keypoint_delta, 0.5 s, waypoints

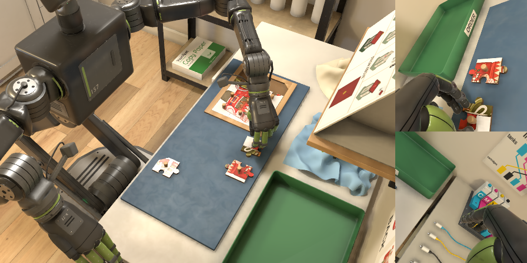R -206 783 344, 0 100 0, 86 0 -50, 96, tips 15 -12 123, 21 106 124, 4 106 125, -13 107 122, -28 104 102. L 175 958 765, -1 100 0, -23 0 97, 26, tips 15 -26 124, 24 -68 126, 6 -67 125, -9 -40 66, -22 -39 59. Base. Camera 1010, 0 77 64, 100 0 0

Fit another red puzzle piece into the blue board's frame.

R500500500 L501514500501500496498500507t500495500i499507500m500504500r500500500l500500499 B500500500
